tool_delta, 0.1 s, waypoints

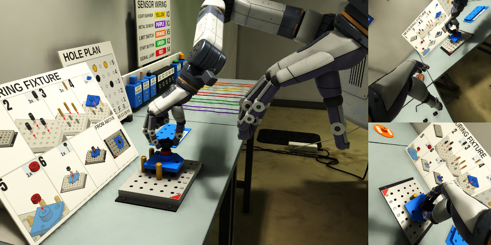R -47 316 765, 1 100 -1, -98 1 -18, 28, tips 15 24 124, 24 66 126, 6 68 125, -10 43 56, -22 42 50. L 144 162 417, 0 100 0, 91 0 -42, 96, tips 15 12 123, 21 -106 124, 4 -106 125, -13 -107 122, -28 -104 102. Base. Camera 415, 0 33 94, 100 1 0

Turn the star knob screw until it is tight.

R498503500499499586486t501516496i498491498m500494498r500499500l501498502 L499500500499500499500 B500500500
